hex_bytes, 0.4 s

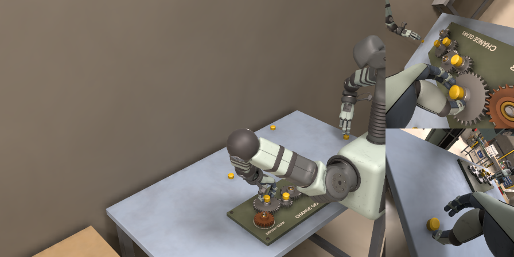R 615 1163 1832, 0 100 0, -42 0 -91, 40, tips 13 13 105, 20 66 106, 5 65 105, -9 33 56. L 199 1146 1377, 0 100 0, -76 0 -65, 34, tips 13 -16 104, 20 -62 105, 5 -62 105, -8 -34 55. Base. Camera 1209, -3 52 85, 100 6 0

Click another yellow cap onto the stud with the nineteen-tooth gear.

80080080080080080081580080080080080080080080080080080080080080980C7FB7E67E5C268017B9800800857800800857800800800800800800800
